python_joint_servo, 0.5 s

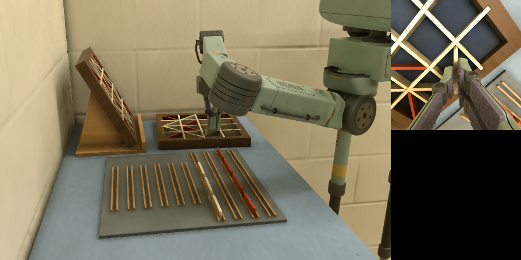R joints -14 104 74 120 68 98 39, 480 -288 884, -2 4 -100, -52 85 4, 5. Torso joints 561. Base. Camera 956 851 1281, -33 -89 -32, -94 34 0
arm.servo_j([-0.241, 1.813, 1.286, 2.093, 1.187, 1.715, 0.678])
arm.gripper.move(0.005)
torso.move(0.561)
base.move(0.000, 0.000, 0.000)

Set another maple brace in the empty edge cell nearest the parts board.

arm.servo_j([-0.244, 1.800, 1.304, 2.104, 1.205, 1.703, 0.678])
arm.gripper.move(0.000)
